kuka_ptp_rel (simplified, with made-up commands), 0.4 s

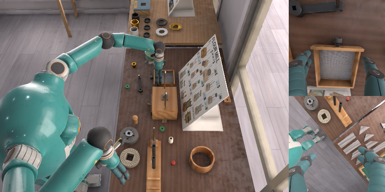R joints 151 87 -101 115 125 -95 92, 387 -245 348, 1 1 -100, 81 -59 0, 107, tips 0 -63 145, 12 62 147, -12 62 146. L joints 82 74 -73 58 -82 77 91, 563 505 36, -1 -1 -100, 1 100 -1, 126, tips 0 75 146, 12 -74 147, -12 -74 147. Torso joints 430. Base. Camera 545 -593 1221, -4 62 -79, 100 3 -3

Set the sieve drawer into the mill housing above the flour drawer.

R: GRIP(107.5)
L: PTP_REL {A1 -0.85, A2 -0.77, A3 -0.11, A4 -0.72, A5 -0.06, A6 -1.02, A7 -0.27}
L: GRIP(125.8)
